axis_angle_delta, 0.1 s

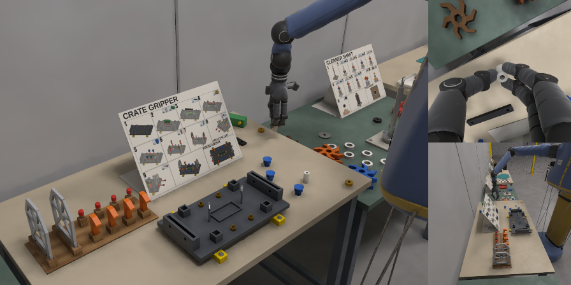R 716 -537 69, 0 1 -100, -71 71 1, 5, tips 0 -14 175, 15 13 177, -15 13 177. Base. Camera 36 977 919, 47 -73 -50, -84 -55 1

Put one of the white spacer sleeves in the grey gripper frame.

position: 0.0 0.0 0.0; gripper: 0.0; thumb: 0.0 1.3 -0.6; index: 0.0 -1.1 -0.5; middle: 0.0 -1.1 -0.5
